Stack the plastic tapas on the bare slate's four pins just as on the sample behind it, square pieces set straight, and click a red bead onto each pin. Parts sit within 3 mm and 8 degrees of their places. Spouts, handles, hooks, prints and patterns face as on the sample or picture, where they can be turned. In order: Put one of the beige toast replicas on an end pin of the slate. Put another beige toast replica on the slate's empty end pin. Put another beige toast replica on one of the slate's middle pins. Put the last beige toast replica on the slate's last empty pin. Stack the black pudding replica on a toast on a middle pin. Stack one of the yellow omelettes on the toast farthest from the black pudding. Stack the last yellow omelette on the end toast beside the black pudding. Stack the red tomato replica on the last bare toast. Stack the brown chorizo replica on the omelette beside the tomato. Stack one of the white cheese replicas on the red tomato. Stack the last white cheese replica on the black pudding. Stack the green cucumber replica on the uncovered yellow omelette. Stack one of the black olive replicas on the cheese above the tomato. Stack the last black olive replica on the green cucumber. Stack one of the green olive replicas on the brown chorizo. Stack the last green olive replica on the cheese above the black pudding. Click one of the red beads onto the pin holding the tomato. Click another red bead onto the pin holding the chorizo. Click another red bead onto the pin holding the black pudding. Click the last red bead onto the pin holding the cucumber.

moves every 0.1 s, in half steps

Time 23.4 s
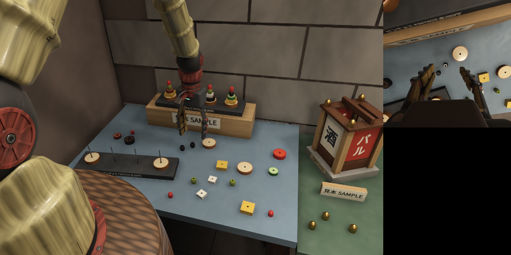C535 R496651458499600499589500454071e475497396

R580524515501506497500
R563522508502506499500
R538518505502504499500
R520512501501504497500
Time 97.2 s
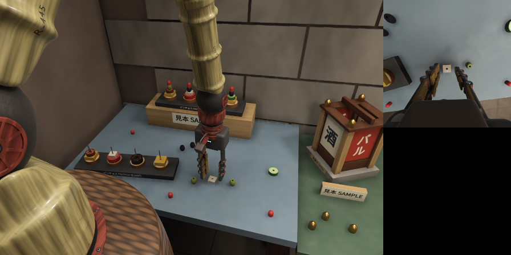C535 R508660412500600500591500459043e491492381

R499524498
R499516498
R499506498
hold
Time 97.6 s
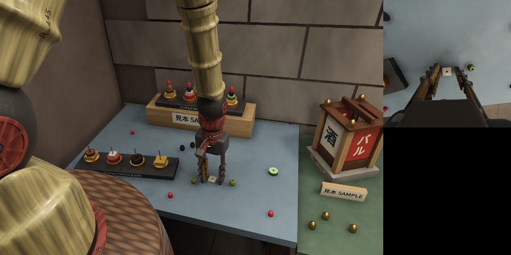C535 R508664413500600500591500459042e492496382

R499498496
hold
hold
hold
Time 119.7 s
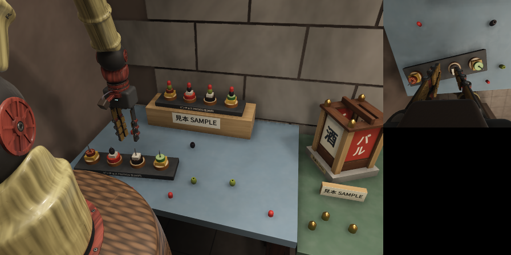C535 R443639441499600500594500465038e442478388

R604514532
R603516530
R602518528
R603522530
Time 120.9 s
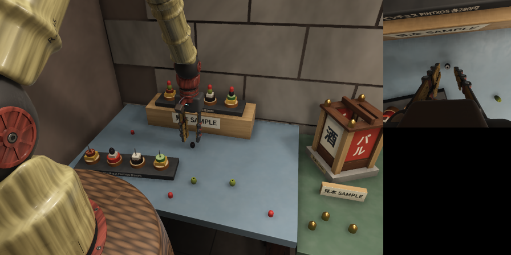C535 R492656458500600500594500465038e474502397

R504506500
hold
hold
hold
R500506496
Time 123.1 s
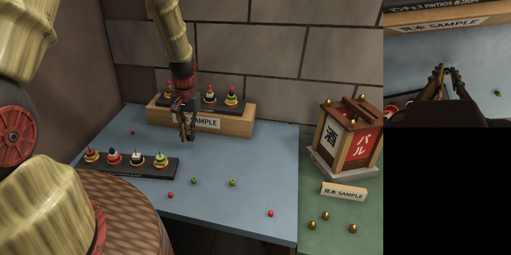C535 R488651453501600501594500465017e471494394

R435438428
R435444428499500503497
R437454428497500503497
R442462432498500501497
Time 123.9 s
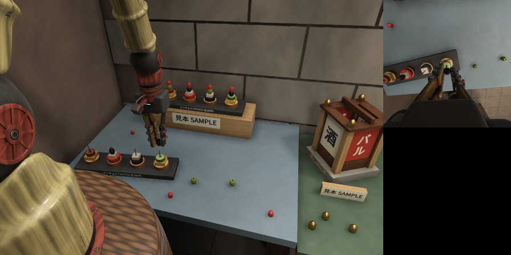C535 R466637429500600501594500465017e458474382

R497506493
R500500496
R500496496503500501497
R500496496502500499497
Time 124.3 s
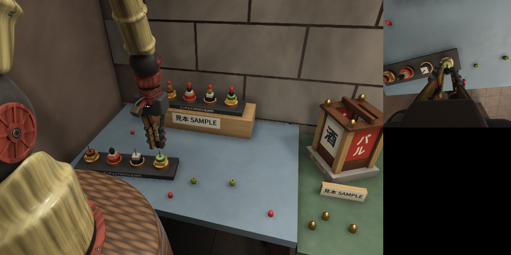C535 R465638428500600500594500465017e458474382

R500496496500500500497
R501496497500500500497
R502498499500500500497
R501498497500500500497
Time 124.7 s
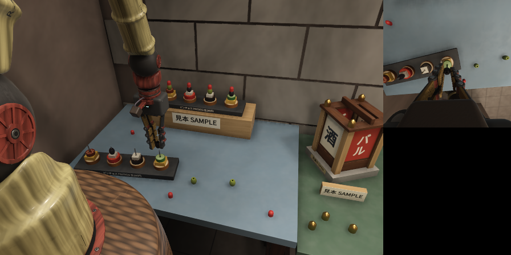C535 R465638428500600500594500465017e458474382

R501496497500500500497
R501496497500500500497
R501500497500500500497
R501506497500500500497
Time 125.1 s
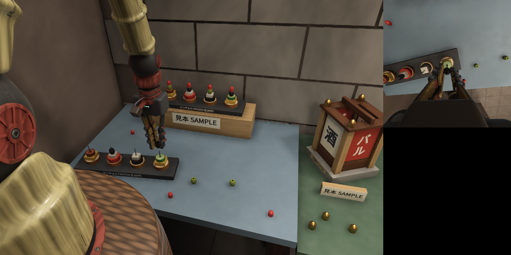C535 R465638428500600500594500465017e458475382

R501510497500500500497
R501516497501500502497
R501524497501500502497
R501534497502500499497
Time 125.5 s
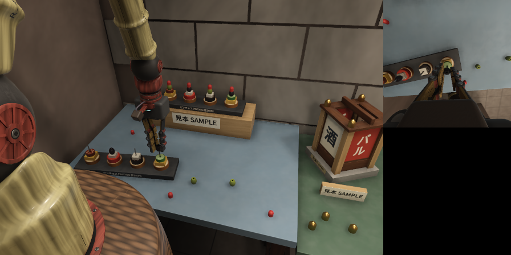C535 R465642428500600500594500465017e459478384

R501534497502500499497
R501526497
R501514497500500500515
R501504497
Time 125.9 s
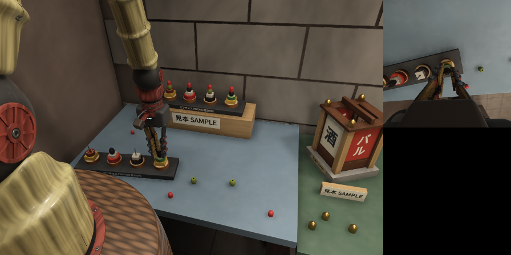C535 R465649428500600500594500465017e459483387

hold
hold
hold
hold
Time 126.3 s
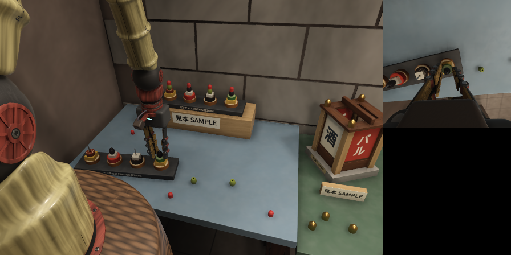C535 R465649428500600500594500465033e459483387

hold
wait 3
R501486497
R501470497
R506446493
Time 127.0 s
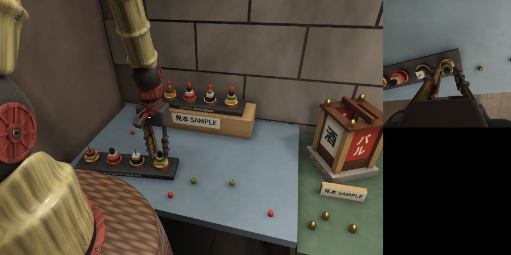C535 R465647428500600500594500465032e459481386

R517436487500500500506
R546458470
R572496454
R586530444
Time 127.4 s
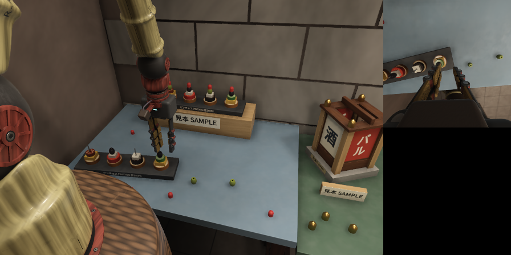C535 R473639423500600500594500465036e464474380

R584542449
R572550454
R559550459
R542548469
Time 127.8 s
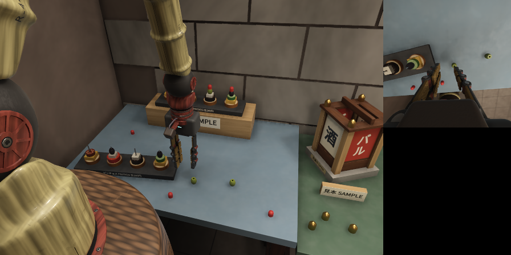C535 R489649414499600500594501465038e476481380

R528542477
R515530488
R506518493
hold
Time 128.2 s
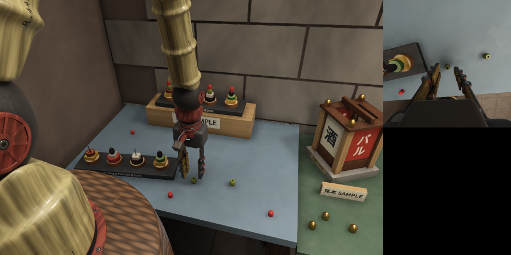C535 R493656411500600500594500465038e480487381

R501500497
hold
hold
R502506499
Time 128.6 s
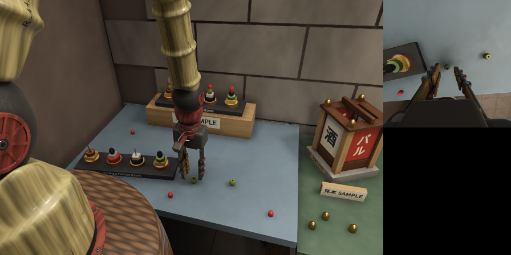C535 R493657411500600500594500465038e480488381

R502518499
R500526500
R499528498500500500476
R499522498
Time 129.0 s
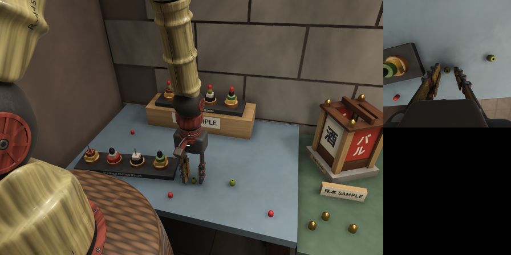C535 R493663411500600500594500465038e481492383

R500514496
hold
hold
hold
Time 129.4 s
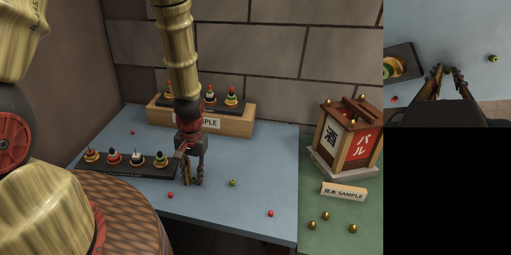C535 R493664411500600500594500465023e481494384

R499498498
hold
hold
R501486497
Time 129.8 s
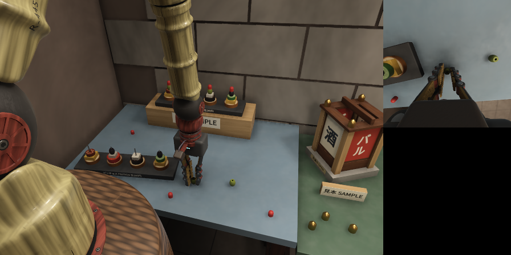C535 R493664411500600500594500465017e481494384

R499470498502500499496
R492442501
R480422503500500500500
R456416512
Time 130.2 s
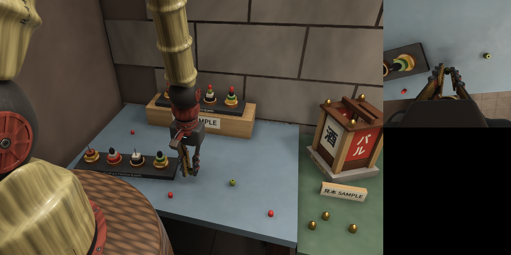C535 R490652412501600501594500465017e478485381

R429426520
R410438527
R402450530
R400460529
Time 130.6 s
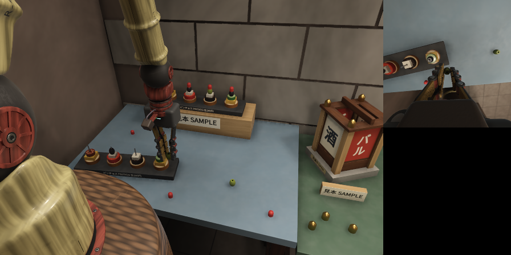C535 R472640418501600500594499465017e464474379

R397466528
R395472528
R395476528
R394480531
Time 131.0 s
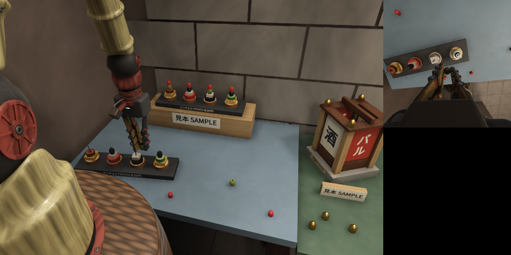C535 R451635424501600500594499465017e450471380

R394484531
R392488532
R392490530
R392492530501500504500
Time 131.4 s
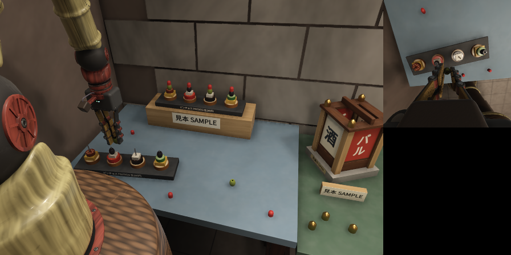C535 R428633431501600500594499465017e436471381

R395498528
R402502528
R409506525
R426512519
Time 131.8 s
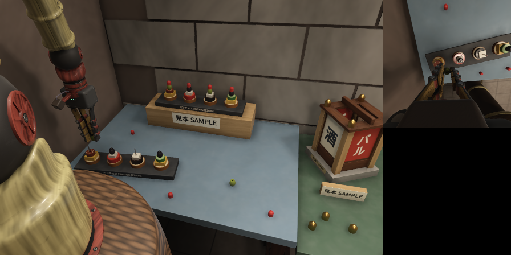C535 R409634437501600500594499465017e424475383

R444514515
R467514510
R486512503
R497506499
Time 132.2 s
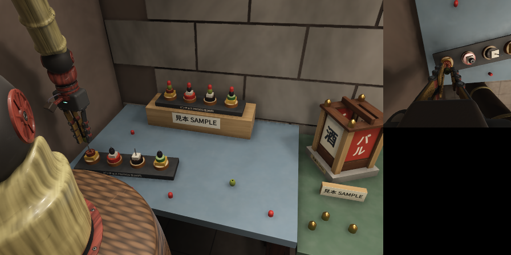C535 R402638439500600500594500465017e419479385

hold
hold
R500502496
R500508496
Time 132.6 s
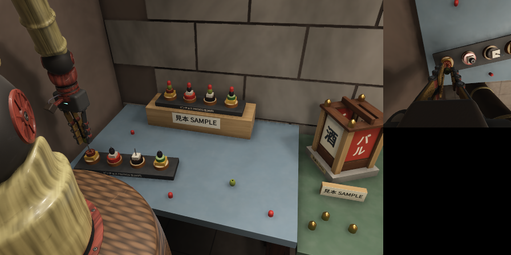C535 R402639439500600500594500465017e419480385

R500516496
R501518497
R501528497
R502534499
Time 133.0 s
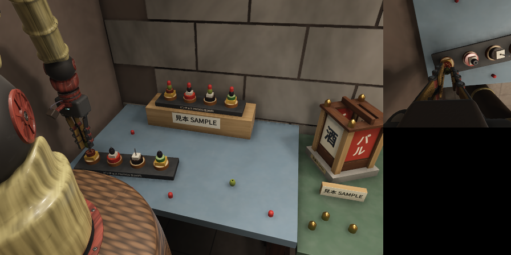C535 R402644439500600500594500465017e418483387

R501532497
R501520497500500500515
R501508497
hold
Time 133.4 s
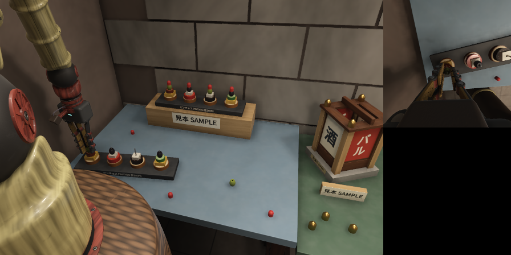C535 R402649439500600500594500465020e418488389

R501498497
hold
hold
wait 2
R501482497
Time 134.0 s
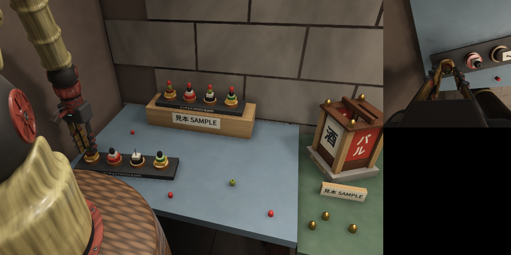C535 R402649439500600500594500465032e418488389

R503466497
R517444494
R536436487500500500506
R570450480
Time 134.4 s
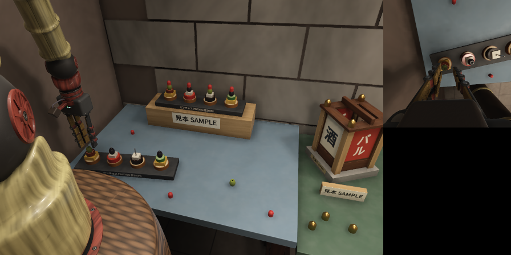C535 R405640438500600500594500465032e421480385

R596472472
R612490469
R615496470
R614500468
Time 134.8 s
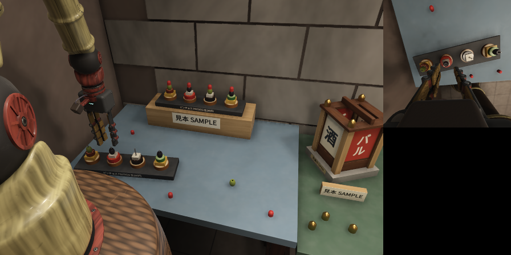C535 R427637433499600500594501465038e434474383

R612500469
R611502467
R614502468
R614506468
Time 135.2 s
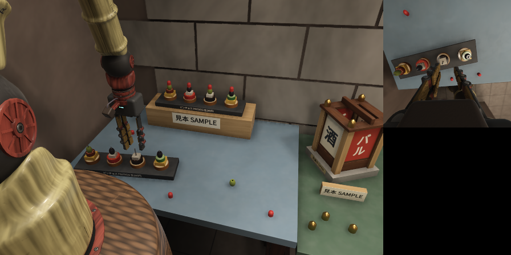C535 R450637427499600500594501465038e448473382

R614508468
R612510469
R612510469
R612512469
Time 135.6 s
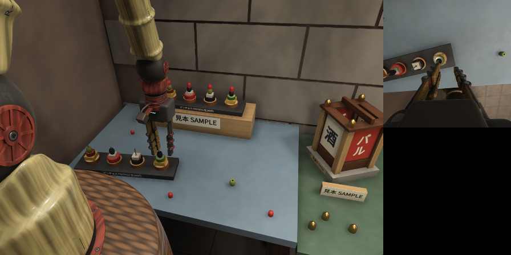C535 R473640421499600500594501465038e464474380

R614514468
R612516469
R613518471
R610522469
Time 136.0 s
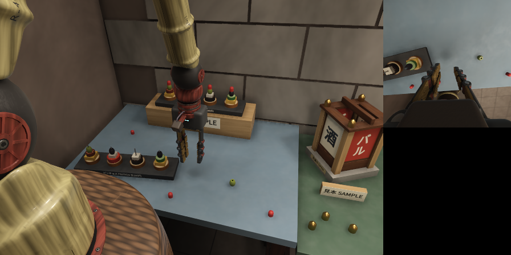C535 R495643415499600500594501465038e479478377

R610524469
R603530472
R593534476
R573536479
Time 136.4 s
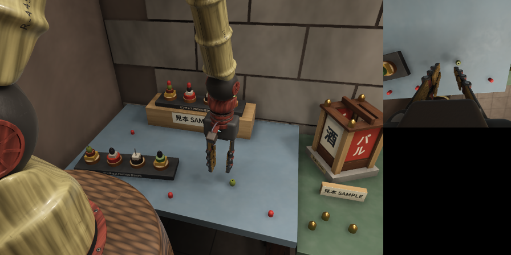C535 R516650409499600500594501465038e494485374

R552534485
R527528492
R511520496
hold
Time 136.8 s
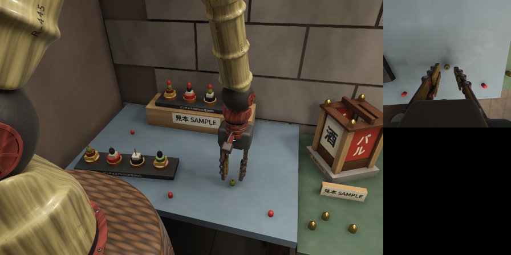C535 R524656407499600500594501465038e500491373

R497500499
hold
hold
hold
hold
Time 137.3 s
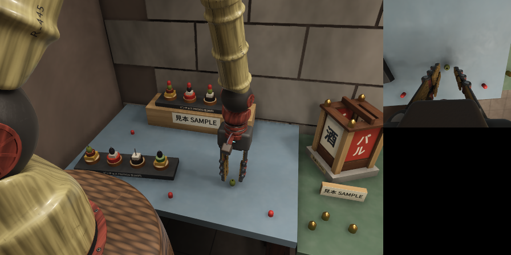C535 R524657407500600500594500465038e499491374

hold
R497498499
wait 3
R499506498
R497516499
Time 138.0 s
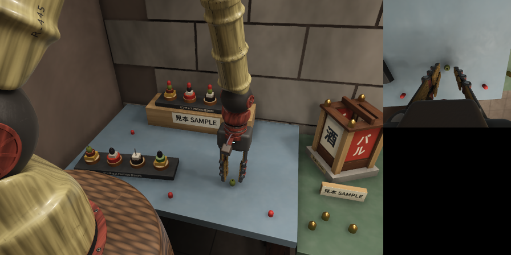C535 R524658407500600500594500465038e500492374

R497526499
R500528500500500500476
R499522498
R499514496
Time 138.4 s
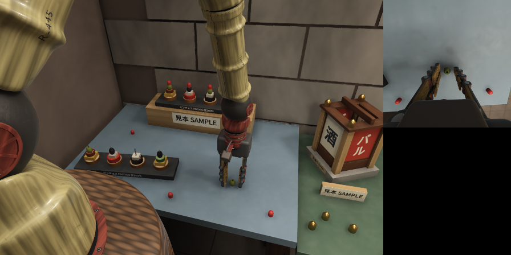C535 R524664408499600500594501465038e501497376

Re510506522
hold
hold
hold
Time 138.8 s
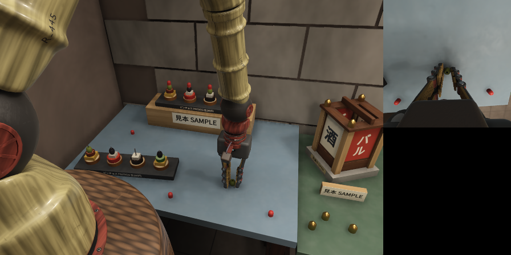C535 R524664407499600500594501465018e502497377

hold
hold
R498484501
R496466501
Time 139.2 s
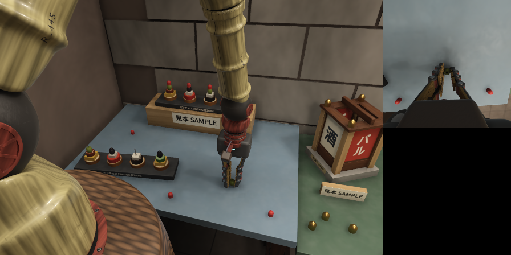C535 R524663408499600500594501465017e501496376

R477444507
R452432509
R424434520
R404446528
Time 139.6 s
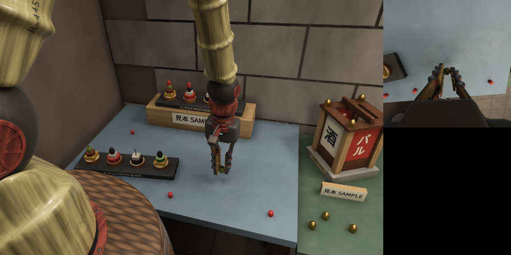C535 R513650411500600500594500465017e494485376

R390458532
R389462533500500500500
R390466531
R390468531
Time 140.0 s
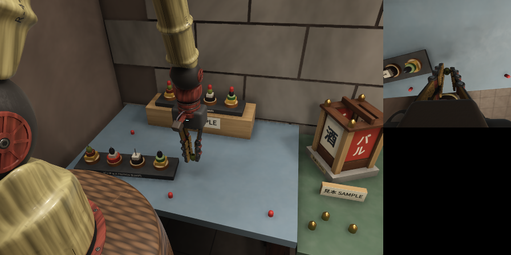C535 R491643418501600500594499465017e477477379

R390472531
R388474531
R388476531
R390478532
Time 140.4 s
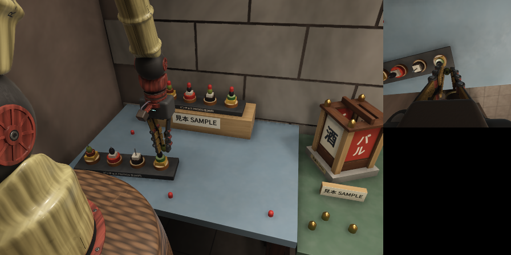C535 R468638425501600500594499465017e461473381

R394482531
R400488529
R415494523
R435500516
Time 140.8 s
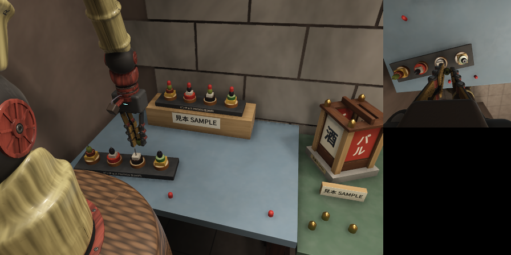C535 R448636430501600500594499465017e448473383

R460506508
R479508506
R492506501
hold
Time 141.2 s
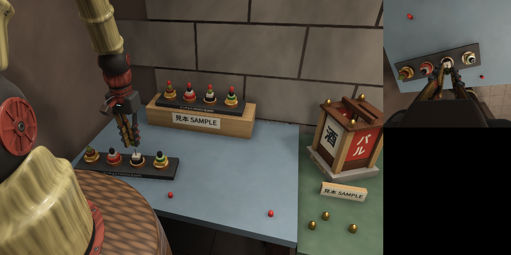C535 R444638432501600500594499465017e444475385

R500498496501500502500
hold
R501496497
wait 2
R503496497
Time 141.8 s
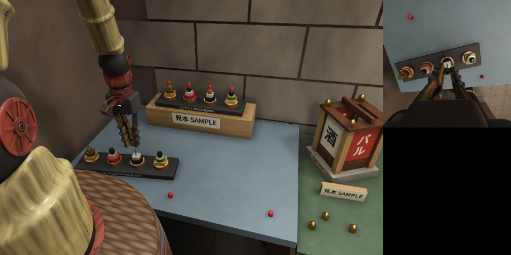C535 R444638432500600500594500465017e444475385

hold
hold
hold
R503504497
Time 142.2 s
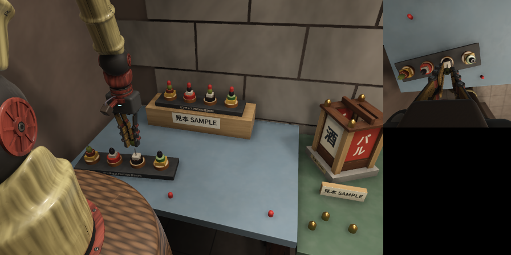C535 R444638432500600500594500465017e445474385

R503510497
R503516497
R501518497
R501528497
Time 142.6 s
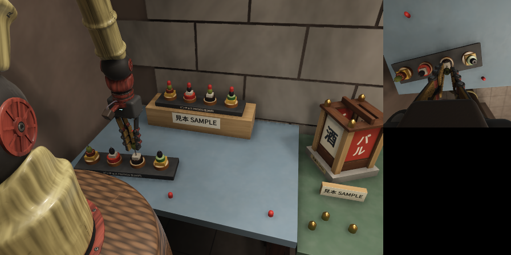C535 R445642432500600500594500465017e445477386

R499536498
R501532497
R502520499500500500515
R501508497
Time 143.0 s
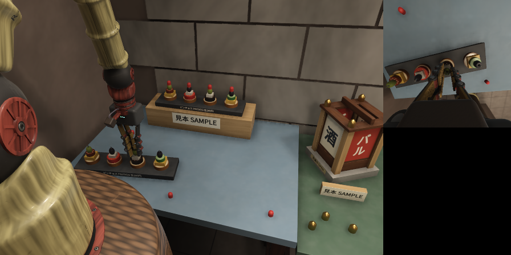C535 R445649432500600500594500465017e445483389

hold
hold
hold
hold
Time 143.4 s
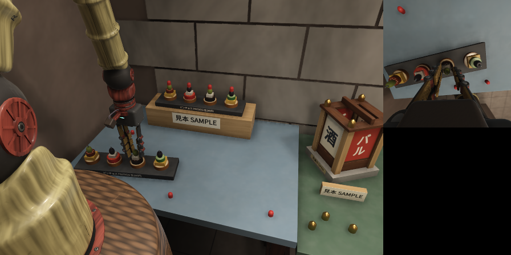C535 R444649432500600500594500465032e445483390

hold
hold
R501482497
R500466496
R500444483
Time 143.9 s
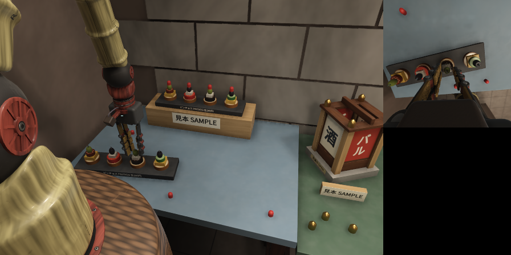C535 R444646432500600500594500465032e445481388

R499438462
R497468430
R496512403
R494550398
